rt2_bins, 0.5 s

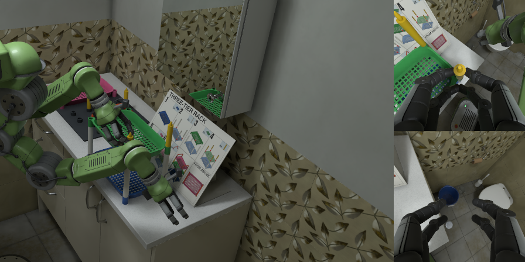R 345 -616 140, 33 -52 -79, -59 -77 26, 49, tips 19 -32 146, 18 33 147, -18 32 147, -18 -33 147. L 354 -348 277, 27 -50 -83, -89 -45 -1, 12, tips 19 14 145, 18 -14 145, -18 -5 145, -18 4 145. Base. Camera -521 -1215 1142, 70 47 -54, 62 -77 14

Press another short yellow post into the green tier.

0 127 128 128 128 128 128 156 128 128 128 128 128 128 128 128 128 128 128 128 127 129 112 128 128 128 255 128 128 128 127 128 129 128 128 128 128 128 128 128 128 128
